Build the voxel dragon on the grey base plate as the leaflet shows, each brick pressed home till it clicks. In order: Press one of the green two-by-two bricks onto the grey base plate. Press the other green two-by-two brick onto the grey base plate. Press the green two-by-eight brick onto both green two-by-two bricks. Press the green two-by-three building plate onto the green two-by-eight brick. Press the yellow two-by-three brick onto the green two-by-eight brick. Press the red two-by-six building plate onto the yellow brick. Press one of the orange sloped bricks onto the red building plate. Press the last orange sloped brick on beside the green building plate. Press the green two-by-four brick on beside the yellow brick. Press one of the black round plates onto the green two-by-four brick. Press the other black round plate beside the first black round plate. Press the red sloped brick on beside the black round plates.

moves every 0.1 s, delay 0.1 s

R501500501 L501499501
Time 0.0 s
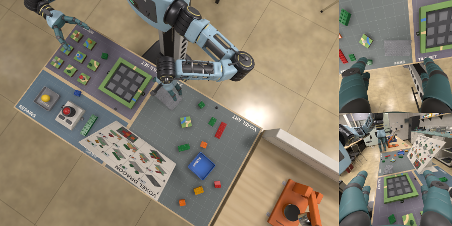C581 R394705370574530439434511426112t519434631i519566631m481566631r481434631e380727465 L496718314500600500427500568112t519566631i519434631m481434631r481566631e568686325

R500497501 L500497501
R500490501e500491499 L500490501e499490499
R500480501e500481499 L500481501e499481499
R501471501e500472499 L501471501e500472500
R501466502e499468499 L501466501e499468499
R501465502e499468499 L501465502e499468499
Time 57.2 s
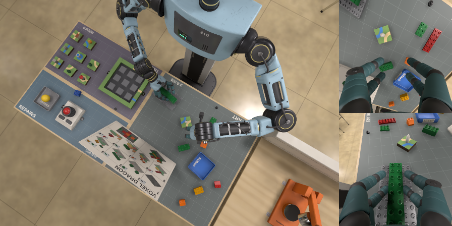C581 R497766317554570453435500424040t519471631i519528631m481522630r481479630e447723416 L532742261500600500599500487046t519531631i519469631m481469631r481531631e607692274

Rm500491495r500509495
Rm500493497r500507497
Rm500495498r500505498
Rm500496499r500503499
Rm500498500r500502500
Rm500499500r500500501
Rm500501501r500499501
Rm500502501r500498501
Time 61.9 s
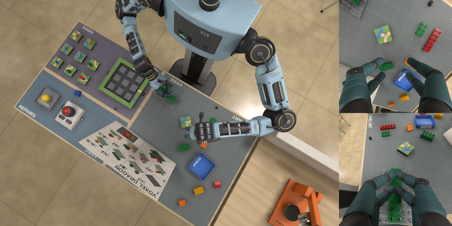C581 R497758317554570453435500424000t519495630i519506631m481506631r481494631e446722416 L532742261500600500599500487046t519531631i519469631m481469631r481531631e607692274

Ri500495498m500496498
Rr500504498
Ri500495498
hold
Rt500502499
Ri500496498
Rr500504498
R500502501
R500507501i500496498m500496498
R500511501
R500515501
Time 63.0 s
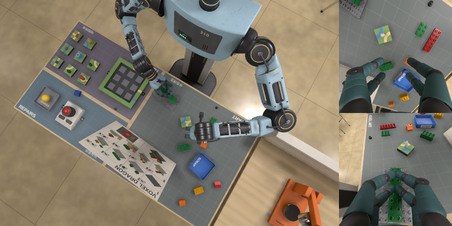C581 R497759317554570453435500424000t519494631i519506631m481506631r481493631e446722416 L532742261500600500599500487046t519531631i519469631m481469631r481531631e607692274

R500515501
R500517501
R500517501m500497499r500503499
R500515501m500498499
R500509501t500502499
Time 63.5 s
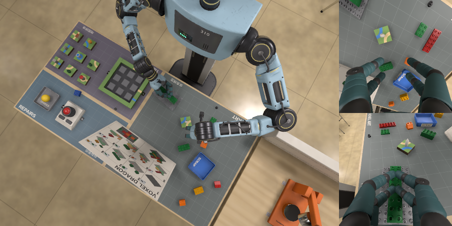C581 R497762317554569452434499425000t519494631i519506631m481505629r481494630e446722416 L532741261500600500599500487046t519531631i519469631m481469631r481531631e607692274

R500500501r500502500
R499495501m500498500r500501500
hold
Rt500502499i500497498
R501496502
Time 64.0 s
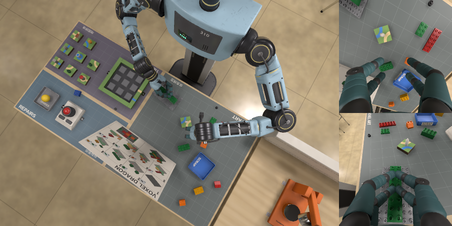C581 R497761317554570453434500424000t519493631i519506631m481507630r481493630e446722416 L532742261500600500599500487046t519531631i519469631m481469631r481531631e607693274

hold
hold
Lm500499500
Lt500505501i500495501m500494501r500505501
R500500501 Lt500516503i500484503m500483503r500517503
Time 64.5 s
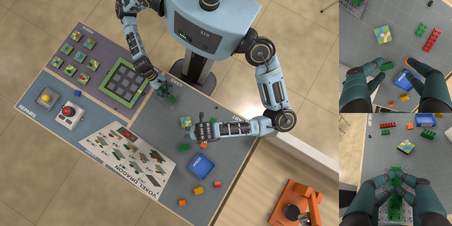C581 R497760317554570453435500424000t519494630i519507630m481507630r481493630e446722416 L532742261500600500599500487046t519531631i519469631m481469631r481531631e607692274

Lt500527502i500472502m500472502r500528502
Lt500528499i500470499m500470499r500530499
Rm500497499 Lt500520497i500478497m500478497r500522497
Rr500503499
Lt500504499
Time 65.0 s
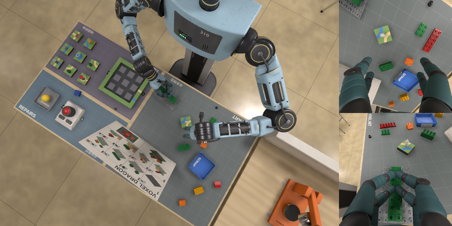C581 R497760317554570453435500424000t519494630i519507630m481507630r481493630e446722416 L532742261500600500599500487106t519562632i519439633m481439633r481561633e607692274

hold
R500498501 L501499502t500495500i500505500m500505500r500494500
R498491500500501500500 L504495504500502500500t500488500i500512500m500512500r500488500
R495482499500502500500 L509494508500504500500t500488500i500512500r500488500
R486471497499505500500 L519503515500509500500t500488500i500511500m500511500r500489500
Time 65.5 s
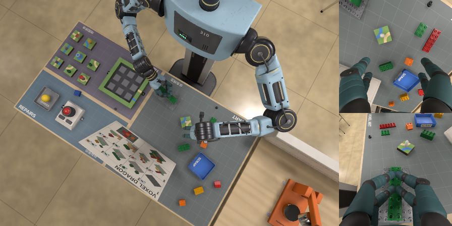C581 R497759317554570453434500425000t519494630i519507630m481507630r481493630e446722416 L532741261500600500599500486100t519558631i519442632m481442632r481558631e607692274

R475465495499509499500 L529517523500514500500t500488500i500511500m500510500r500489500
R461463491498514498500 L539529529500519500500t500488495i500511497m500511498r500489496
R450467489497517498500m500496499 L544536531500521500500t500488488i500511492m500511493r500489491
R441474488497520498500 L544543529500521500500t500484482i500513486m500512487r500486485
R436480488496521498500 L540550525500519500500t500486485i500515483m500516483r500485484
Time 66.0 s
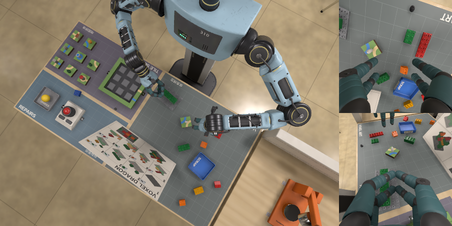C581 R484746314547568444423500436000t519494630i519507630m481506630r481493630e441718418 L545749270500600500594500466064t519539624i519458628m481457628r481542627e619689279

R433486488495522497500 L534555519500517500500t500489489i500513486m500514485r500487486
R433489488495522497500 L528556515500514500500t500496496i500510490m500511489r500491491
R435491488494522498500 L521550511500510500500t500498497i500504496m500504495r500497496
R439491488494521498500 L514541508500507500500i500502497m500502497r500498497
R449492490495518499500 L508526505t500499499i500501499m500501499r500498499
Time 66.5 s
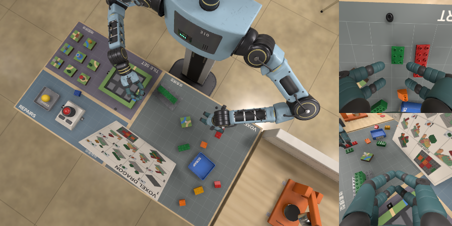C581 R457741308531562428408500460000t519494630i519507630m481506630r481493630e438712424 L557771277500600500585500447036t519526610i519474611m481474611r481527611e627687285

R460493492496514499500 Lt500495498i500507497m500507497r500492497
R475495495 Lt500500501i500500499m500501499r500500499
Lt500501500
hold
hold
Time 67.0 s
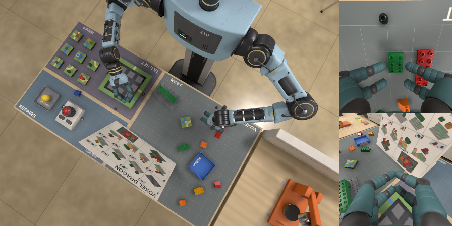C581 R444738305521559422403500474000t519494630i519507630m481506630r481493630e438712424 L558776277500600500584500445033t519525610i519475610m481476610r481525609e627689286

Lm500499500
hold
hold
hold
L500500500
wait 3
L500504501500499500500
L500508502
L500512502
L500512501
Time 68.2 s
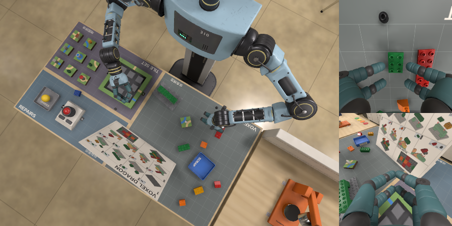C581 R444738305521559422403500475000t519494630i519507630m481506630r481493630e438712424 L558777277500600500584500446034t519525610i519475610m481475610r481525609e627689286

L501510501
L501507501
hold
hold
L500500501
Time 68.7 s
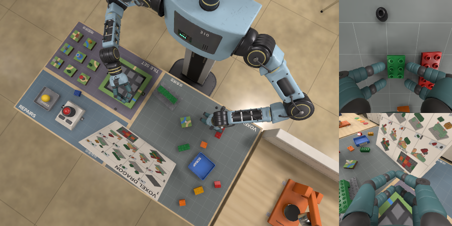C581 R444738305521559422403500475000t519494630i519507630m481506630r481493630e438712424 L558780277500600500584500446034t519525610i519475610m481475610r481525609e626691286

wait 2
Lt500495500i500505500m500504500r500495500
hold
Lm500504500
Lt500495500i500505500m500505500r500495500
Lt500495500i500505500m500505500r500495500
